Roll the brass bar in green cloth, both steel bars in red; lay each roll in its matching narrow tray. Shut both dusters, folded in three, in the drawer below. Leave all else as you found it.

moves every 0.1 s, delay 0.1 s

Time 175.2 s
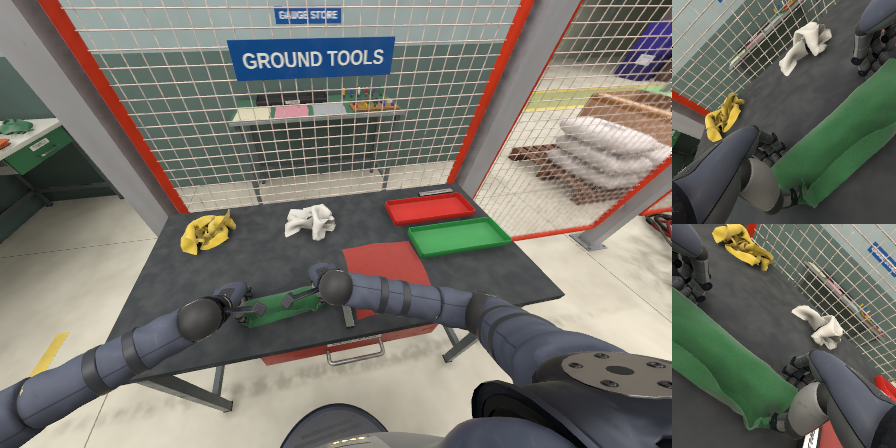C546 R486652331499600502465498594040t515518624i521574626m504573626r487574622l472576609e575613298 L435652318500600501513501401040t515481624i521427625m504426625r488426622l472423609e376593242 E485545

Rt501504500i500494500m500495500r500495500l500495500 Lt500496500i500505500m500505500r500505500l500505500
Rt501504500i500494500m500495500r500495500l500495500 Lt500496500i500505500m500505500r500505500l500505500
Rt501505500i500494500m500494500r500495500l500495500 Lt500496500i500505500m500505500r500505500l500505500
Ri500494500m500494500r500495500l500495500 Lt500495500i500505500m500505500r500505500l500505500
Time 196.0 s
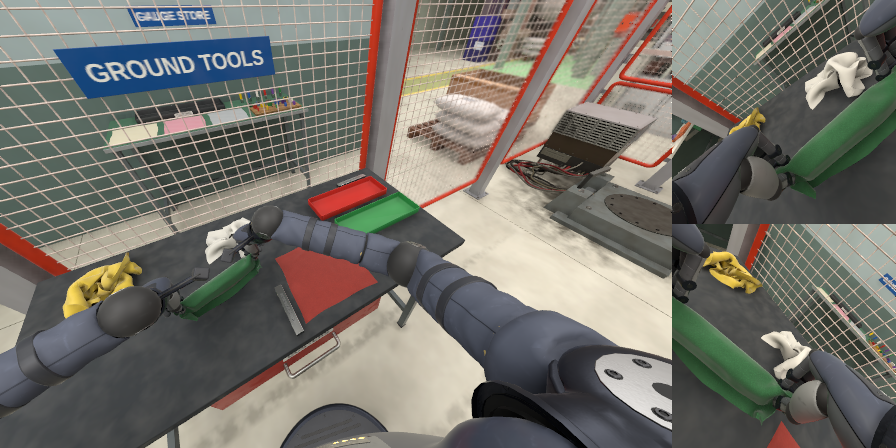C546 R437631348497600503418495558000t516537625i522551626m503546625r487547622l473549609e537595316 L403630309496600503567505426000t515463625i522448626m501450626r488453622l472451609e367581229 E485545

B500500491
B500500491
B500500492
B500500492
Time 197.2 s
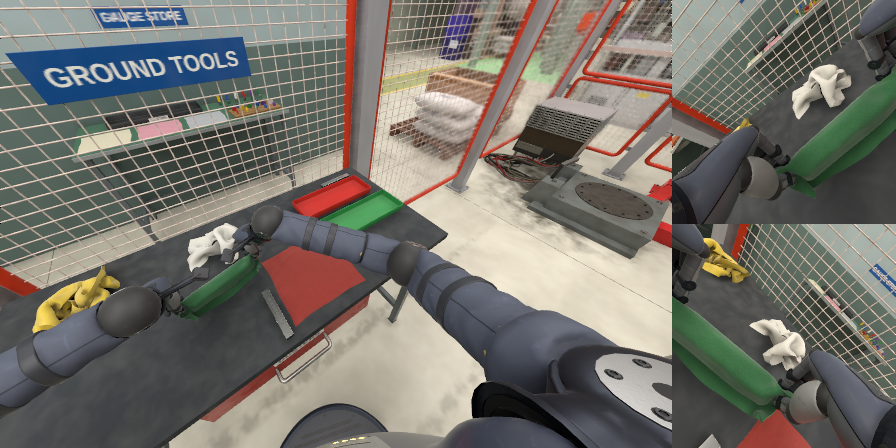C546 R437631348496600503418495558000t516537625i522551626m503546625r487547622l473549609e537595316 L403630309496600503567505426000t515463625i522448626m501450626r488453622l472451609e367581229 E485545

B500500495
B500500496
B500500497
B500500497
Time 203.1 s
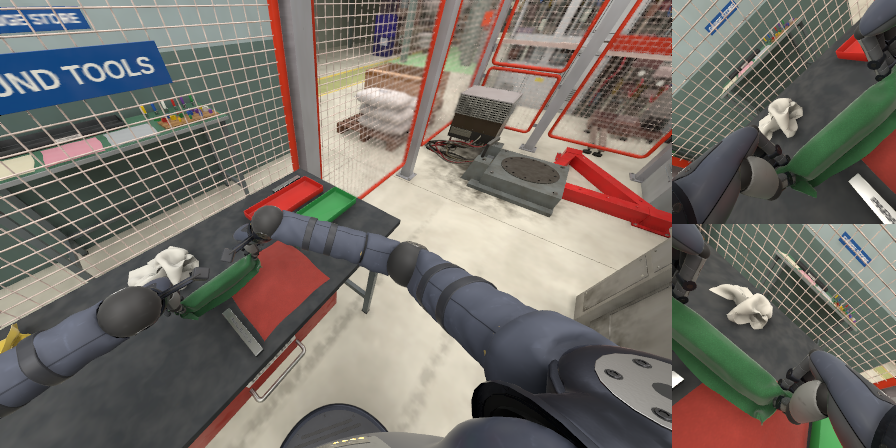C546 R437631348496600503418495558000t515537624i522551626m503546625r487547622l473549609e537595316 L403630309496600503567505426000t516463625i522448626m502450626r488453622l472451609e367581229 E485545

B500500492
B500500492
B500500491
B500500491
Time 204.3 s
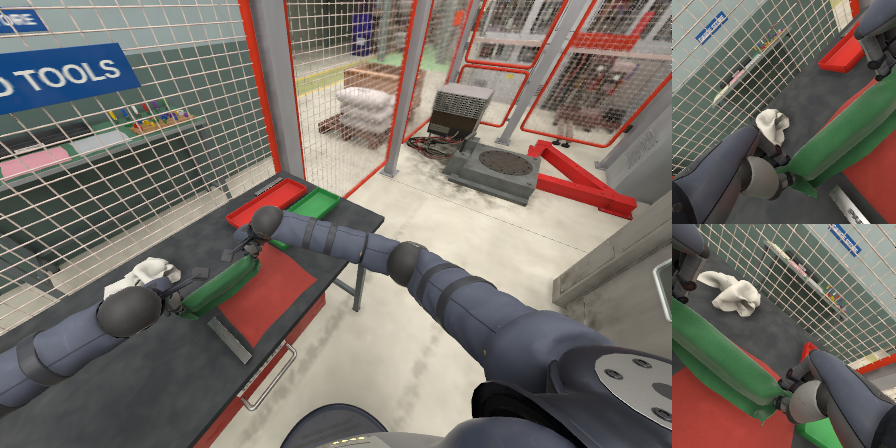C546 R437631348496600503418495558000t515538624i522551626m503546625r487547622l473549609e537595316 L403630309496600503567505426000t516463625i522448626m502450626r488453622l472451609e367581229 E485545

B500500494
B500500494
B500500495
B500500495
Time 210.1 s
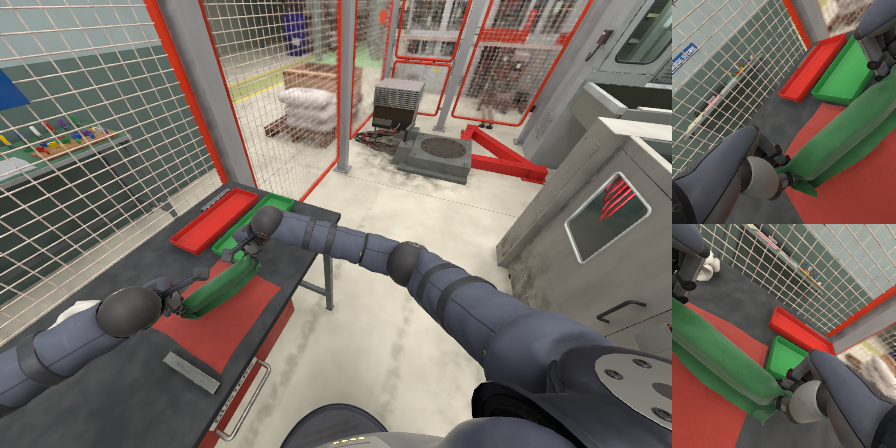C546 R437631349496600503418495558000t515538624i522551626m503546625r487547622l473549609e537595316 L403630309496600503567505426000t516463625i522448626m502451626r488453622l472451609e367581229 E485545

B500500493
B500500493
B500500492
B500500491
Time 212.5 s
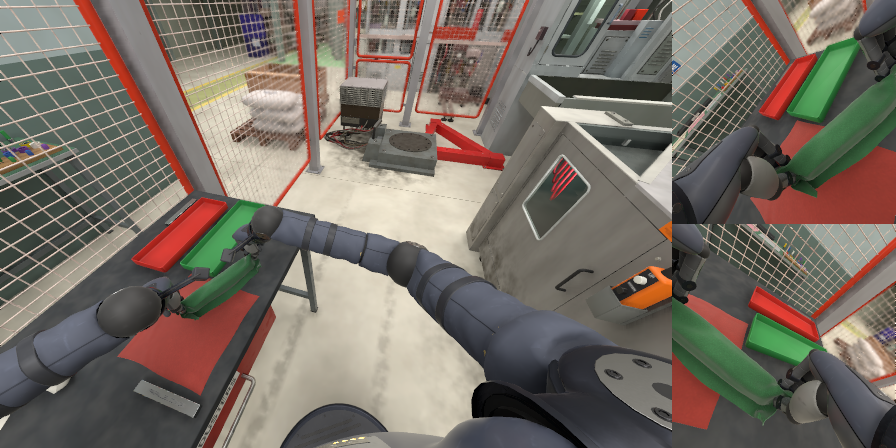C546 R437631349496600503418495558000t515538624i522551626m503546625r487547622l473549609e537595316 L403630309496600503567505426000t516463625i522448626m502451626r488453622l472451609e367581229 E485545

hold
B500500499
B500500498
B500500497
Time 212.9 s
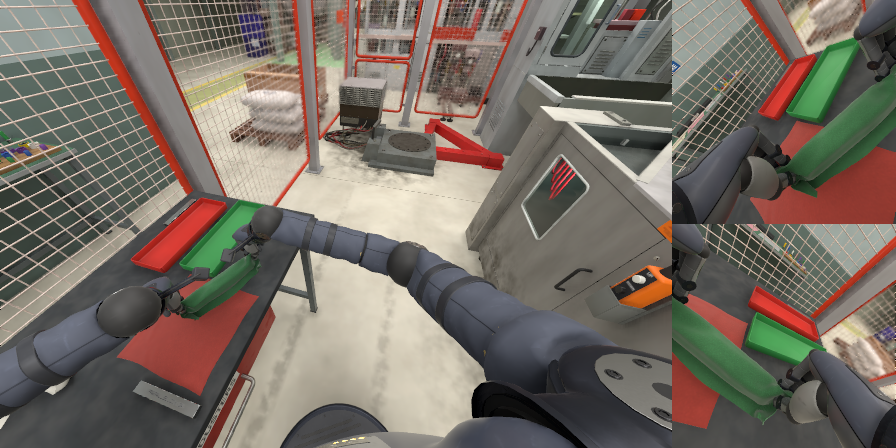C546 R437631349496600503418495558000t515538624i522551626m503546625r487547622l473549609e537595316 L403630309496600503567505426000t516463625i522448626m502451626r488453622l472451609e367581229 E485545

B500500495
B500500493
B500500492
B500500493
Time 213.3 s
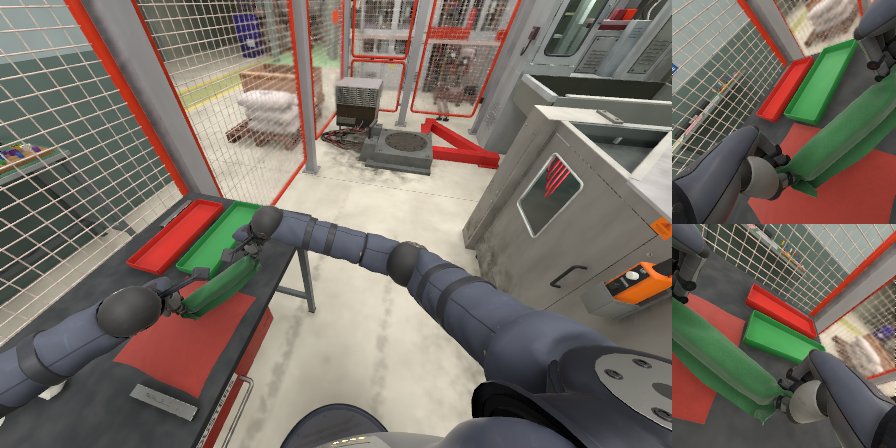C546 R437631349496600503418495558000t515538624i522551626m503546625r487547622l473549609e537595316 L403630309496600503567505426000t517463625i522448626m502451626r488453622l472451609e367581229 E485545

B500500493
B500500493
B500500493
B500500495
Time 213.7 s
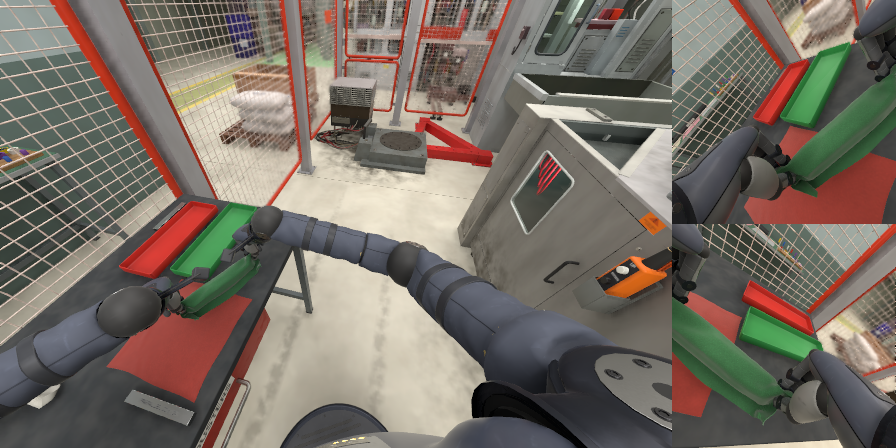C546 R437631349496600503418495558000t515538624i522551626m503546625r487547622l473549609e537595316 L403630309496600503567505426000t517463625i522448626m502451626r488453622l472451609e367581229 E485545

B500500497
hold
B503500504
B509500516
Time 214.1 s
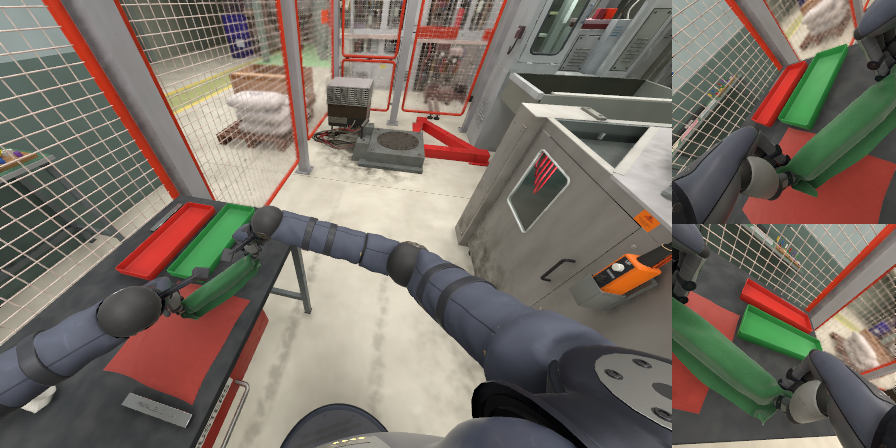C546 R437631349496600504418495558000t515538624i522551626m503546625r487547622l473549609e537595316 L403630309496600503567505426000t517463625i522448626m502451626r488453622l472451609e367581229 E485545

L499499500 B517500531
R498499501 B525501545
L497500500 B532502556
B536502564
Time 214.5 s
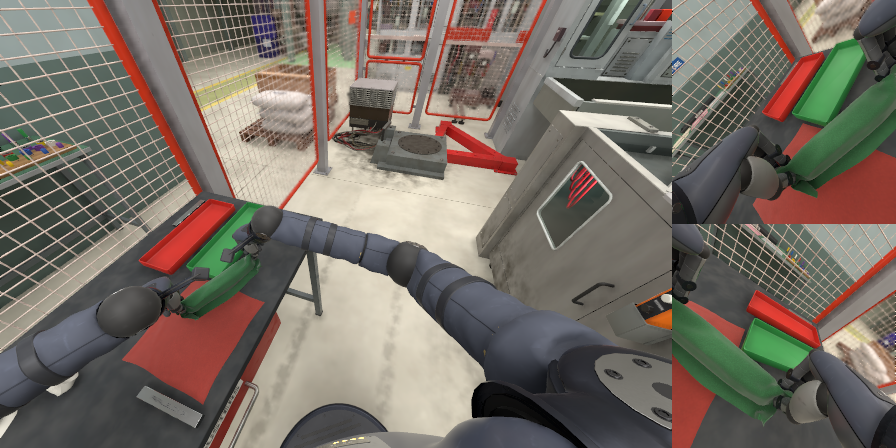C546 R437631348496600503418495558000t515538624i522551626m503546625r487547622l473549609e536595316 L403630309496600503567505426000t516463625i522448626m502451626r488453622l472451609e366580229 E485545

R499498500 B539502567
B540503570
B540503571
B537502565
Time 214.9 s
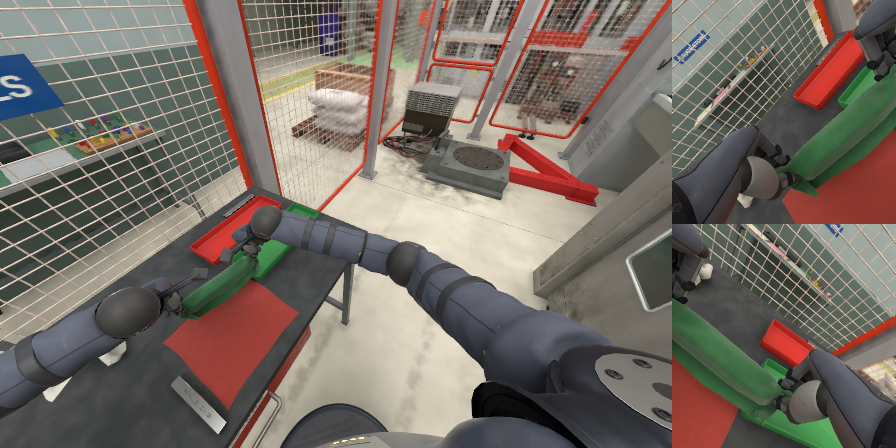C546 R437631348496600503418495558000t515538624i522552626m503546625r487547622l473549609e540595312 L403630309496600503567505426000t516463625i522448626m502451626r488453622l472451609e367580230 E485545

B533502557
B528502549
B521501537
B513501522
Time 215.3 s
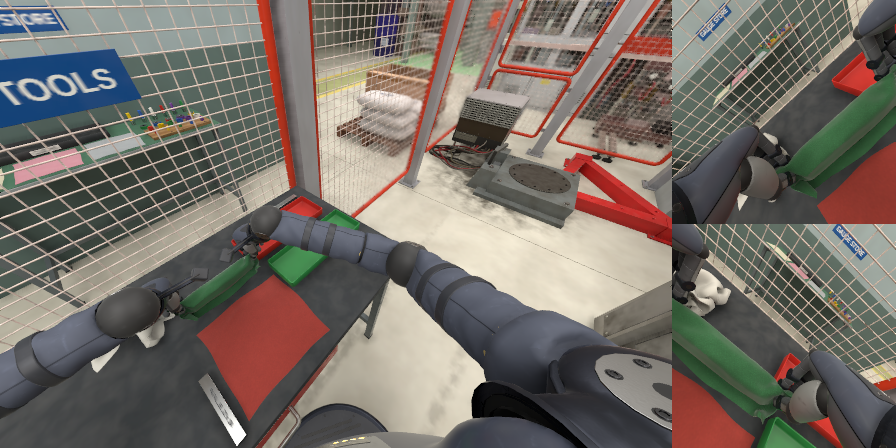C546 R437631348497600503418495558000t515538624i522552626m503546625r487547622l473549609e539595314 L403630309496600503567505426000t516463625i522448626m502451626r488453622l472451609e368580229 E485545

R504497499
L503497499
hold
hold
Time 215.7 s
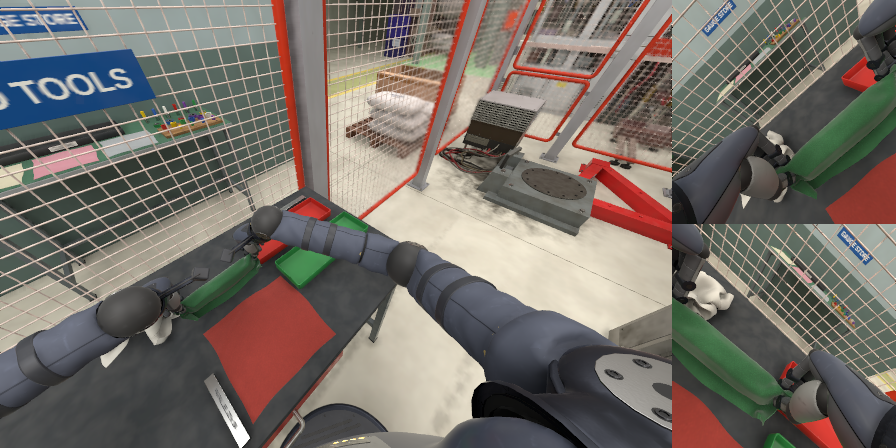C546 R437631349496600504418495558000t515538624i522552626m503546625r487547622l473549609e536595316 L403630309496600503567505426000t516463625i522448626m502451626r488453622l472451609e367581229 E485545

hold
hold
hold
hold
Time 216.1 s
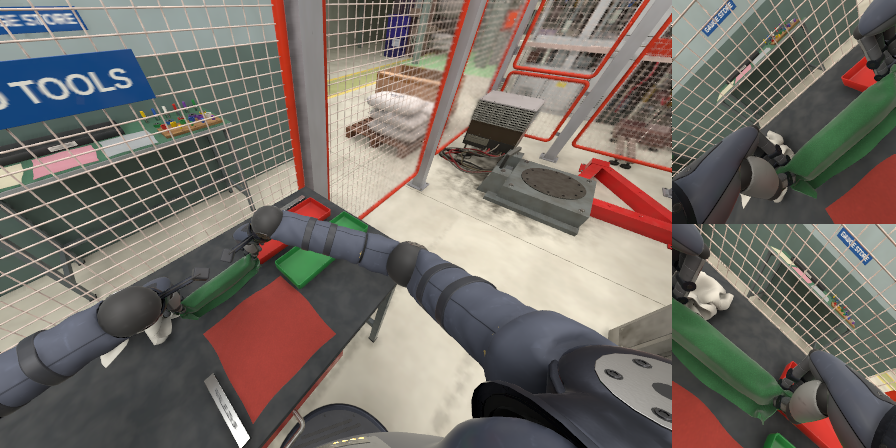C546 R437631349496600503418495558000t515538624i522552626m503546625r487547622l473549609e537595316 L403630309496600503567505426000t516463625i522448626m502451626r488453622l472451609e367581229 E485545

R509499505501500502500 L508499505501500502500
R516499511503500503500 L516499511503500503500
R523500517504501504500 L522499517504501504500
R526499519504500505500 L525498519505501505500
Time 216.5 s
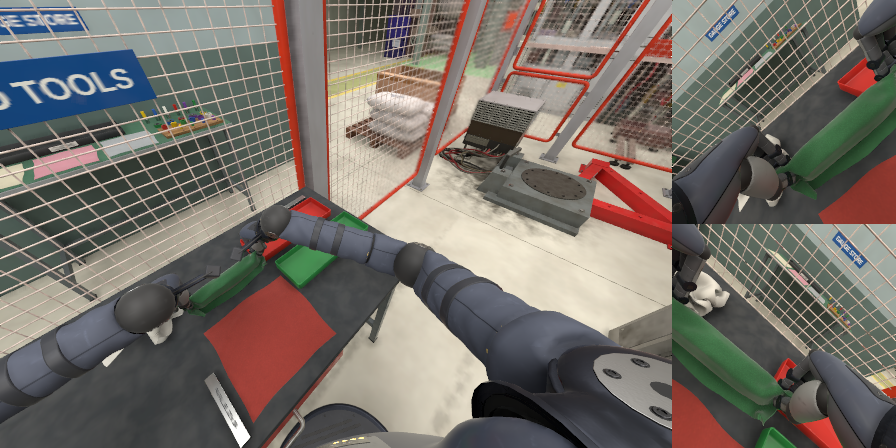C546 R443631353492599507419490558000t515538624i522552626m503546625r487547622l473549609e544597316 L409631314492599507566510426000t516463625i522448626m502451626r488453622l472451609e371586236 E485545

R528498520505500506500 L527497519505500505500
R527498519505501506500 L527497519505500506500
R527499519505501505500 L526498519505501506500e520513530
R527499520505500505500 L525498519505501505500e520510528
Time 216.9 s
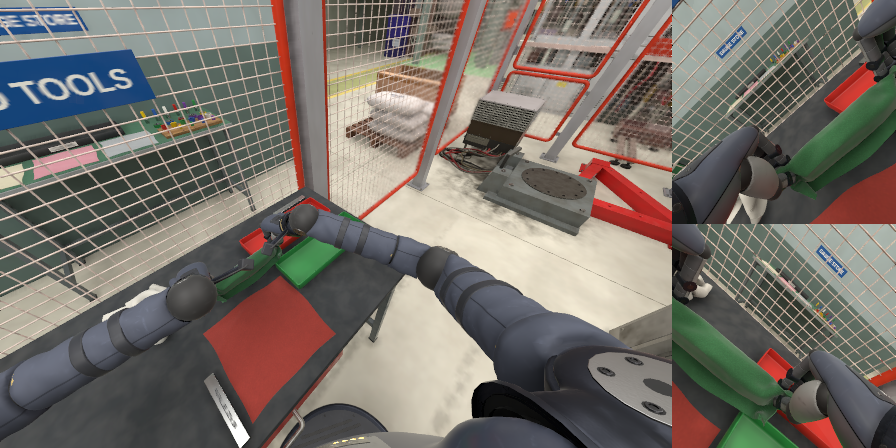C546 R454631362484598515421479557000t515538624i522552626m503546625r487547622l473549609e556599315 L420630323483598514564521426000t516463625i522448626m502451626r488453622l472451609e379593249 E485545

R526498520504500506500 L525498520505500505500e522510527
R526498520504500506500 L526499519505500505500e524509526
R527499519505500505500 L526499519505501505500e524508524
R527499519505501505500 L526499519506501506500e525507523
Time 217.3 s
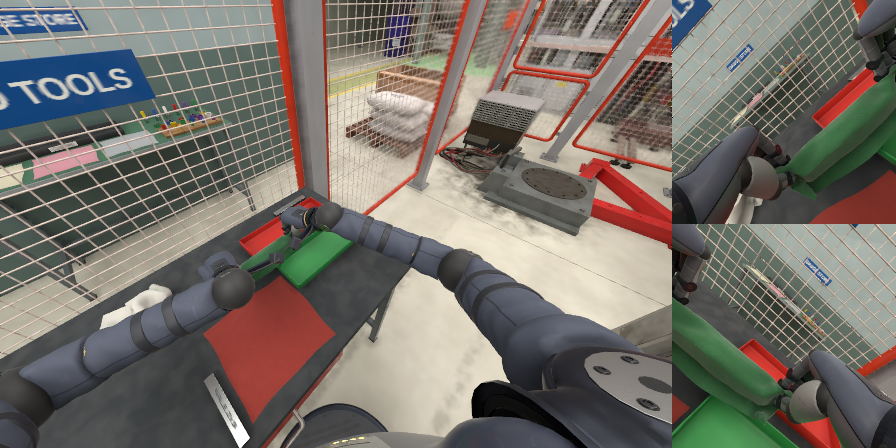C546 R465631372476595522423468555000t515538624i522552626m503546625r487547622l473549609e567599313 L431630333476595521561531428000t516463625i522448626m502450626r488453622l472451609e390598261 E485545

R527499519506501507500 L526499519506500507500e526505523
R527500519507500508500 L526499519507500507500e527504522
R527500519507500508500 L526500519508501507500e527504520
R527500520507501508500 L526501519508501508500e528504519
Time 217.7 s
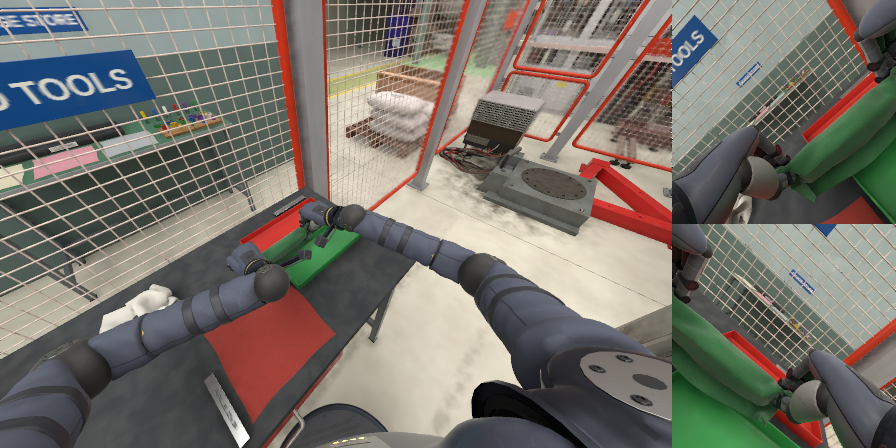C546 R476632381466589531428455552000t515538624i522552626m503546625r487547622l473549609e577599310 L442631342466589530557545431000t516463625i522448626m502450626r488453622l472451609e402600270 E485545

R526502519507501508500 L525502518508500508500e529503518
R526502518508500508500 L525502518508500508500e530502516
R526502519508500508500 L525502519507501508500e531501515
R526502519507501508500 L526503519507501508500e532501514
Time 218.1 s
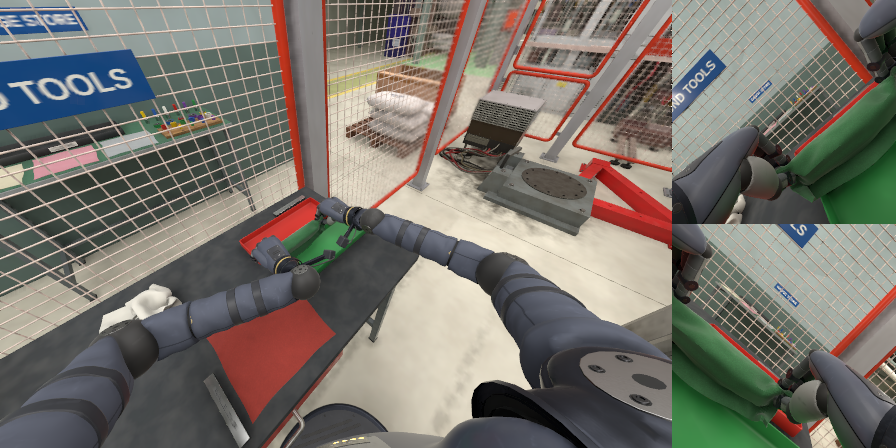C546 R486633389457581539434442547000t515538624i522552626m503546625r487547622l473549609e583596309 L451632350457581539551557436000t516463625i522448626m502450626r488453622l472451609e412601276 E485545

R527502520507501508500 L526504519508501507500e533501512
R526502519507500508500 L524504518508501507500e533500510
R522501516506500506500 L520503515506501506500
R516501510504500504500 L515502511504500505500
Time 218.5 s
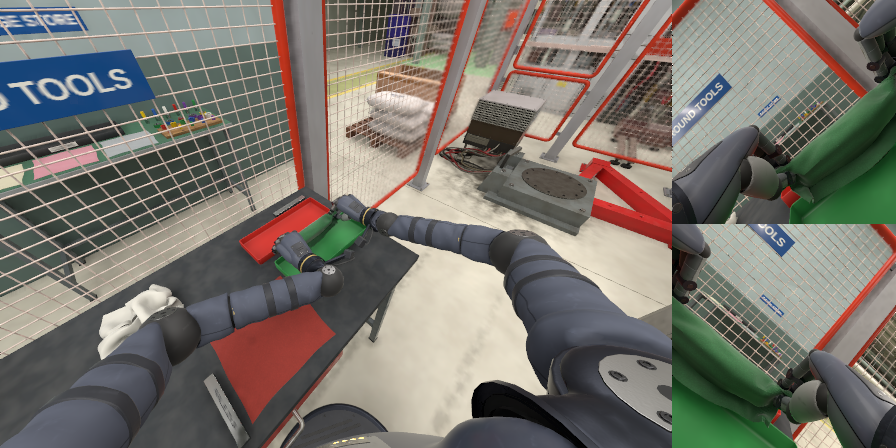C546 R498635398448571548442429541000t515538624i522552626m503545625r487547622l473549609e586584315 L463634360448571548542570443000t516463625i522448626m502450626r488453622l472451609e430601282 E485545

R508499505502500503500 L507500505503500503500
R502498501501500501500
hold
hold
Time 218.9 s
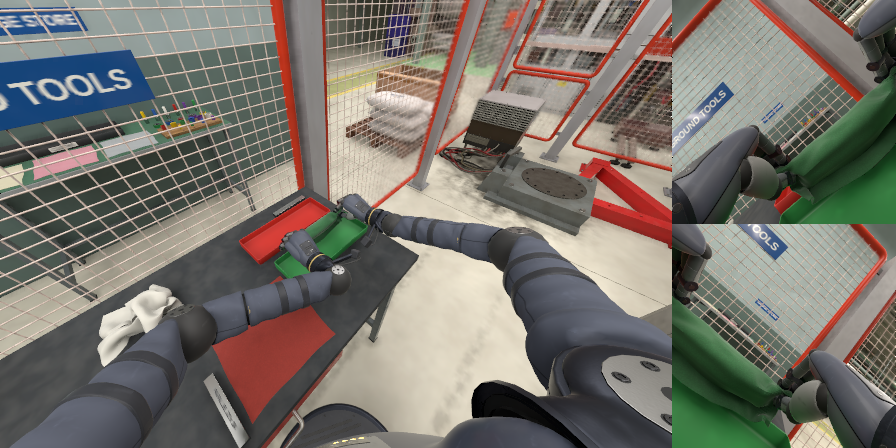C546 R500635400446568550444427539000t515538624i522552626m503545625r487547622l473549609e586584315 L465634362446568550540573445000t516463625i522448626m502450626r488453622l472451609e433601283 E485545

hold
hold
hold
hold
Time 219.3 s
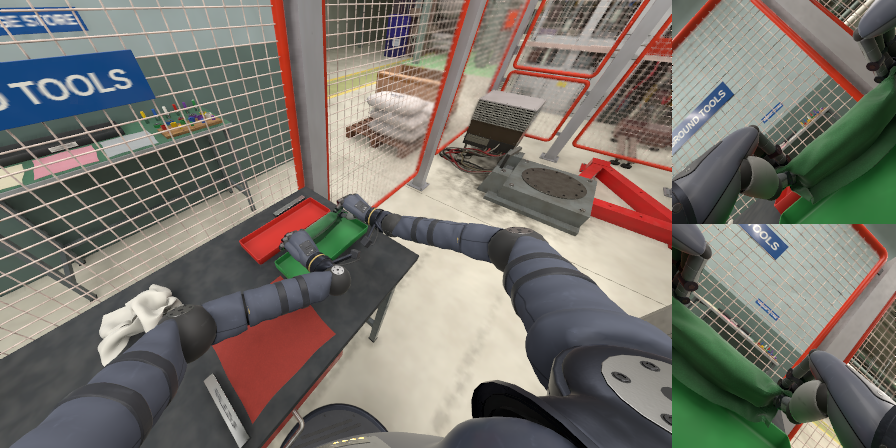C546 R500635400447568550444427539000t515538624i522552626m503545625r487547622l473549609e586584315 L465634362446568550540573445000t516463625i522448626m502450626r488453622l472451609e433601283 E485545

R498500500501500501500 L497500500501500501500
R497502502502501502500 L496502502502500502500
R497503503503501503500 L495504502503500503500
R497504503504500504500 L495505502503501503500
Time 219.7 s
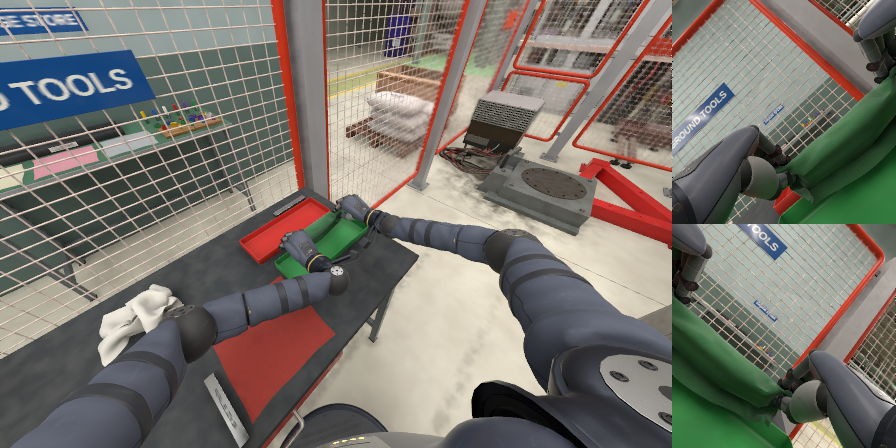C546 R499636401445566552446425538000t515538624i522552626m503545625r487547622l473549609e584586315 L463635363444565552538575446000t516463625i522448626m502450626r488453622l472451609e434601283 E485545

R498504501504500504500 L497505501503501503500
R500504499503501503500 L498505499504500503500
R501503498502501502500 L500505497503500502500
R503503497 L502504496
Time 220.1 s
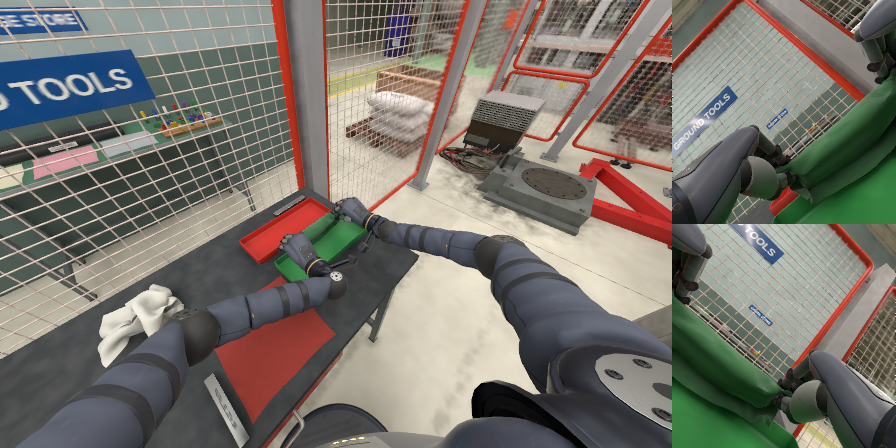C546 R498638402443561555450421535000t515538624i522552626m503545625r487547622l473549609e581590314 L463638364442561555535579449000t516463625i522448626m502450626r488453622l472451609e435603282 E485545

R504503496 L503504495500500501500
R505503495 L504504494
R506502495499500499500 L505503494499500499500
R506501495498500498500 L505501494498500497500
